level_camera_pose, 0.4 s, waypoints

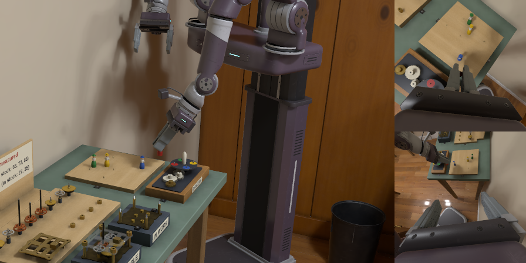R -115 498 2085, -4 73 -68, -99 4 9, 94. L -66 694 1741, -55 83 -10, -16 1 99, 11. Base. Camera 779, 2 35 94, 100 -6 0
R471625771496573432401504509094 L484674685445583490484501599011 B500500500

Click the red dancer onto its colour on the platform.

L493670672446583486476501597006
